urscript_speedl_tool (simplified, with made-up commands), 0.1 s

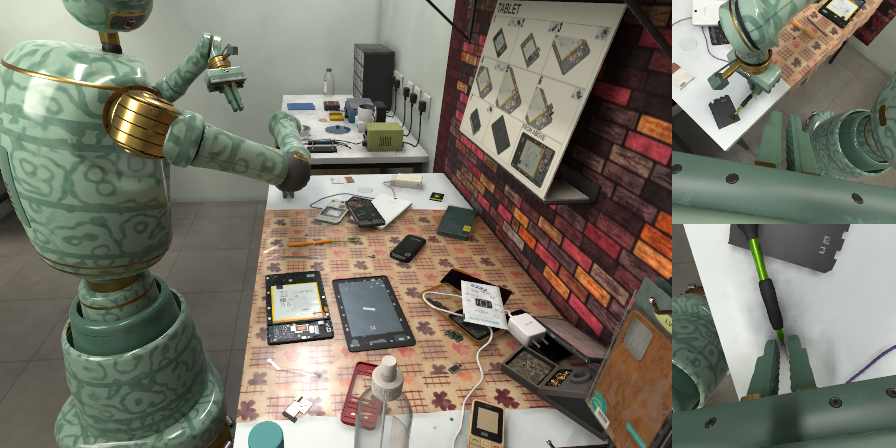R -140 541 1170, 1 100 -1, 97 0 22, 12. L -289 296 1253, 43 71 -56, -80 1 -60, 7. Base. Camera 553, 1 48 88, 100 -1 0

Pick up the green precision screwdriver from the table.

right: speedl(in_tool([-0.002, 0.002, 0.007, 0.00, 0.00, 0.00]), a=5)
right: rq_move(228)
left: speedl(in_tool([0.000, 0.000, 0.000, 0.00, 0.00, 0.00]), a=5)
left: rq_move(235)
set_base([0.000, 0.000, 0.00])
